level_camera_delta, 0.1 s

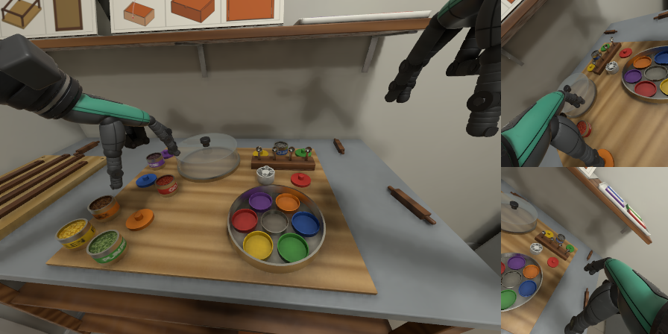R 204 59 197, 0 100 0, 10 0 100, 96, tips 15 -12 123, 23 106 124, 6 106 125, -10 40 66, -22 39 60. L -200 171 262, 0 100 0, -47 0 -88, 96, tips 15 12 123, 23 -106 124, 6 -106 125, -10 -41 66, -21 -39 60. Base. Camera 330, -2 58 82, 100 4 0

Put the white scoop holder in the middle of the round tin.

R494506506500497500500t500502501i501495501m500498500r500500500l500500500 L495504495500502500500t500498501i501505501m500502500r500500500l500500500 B500500500
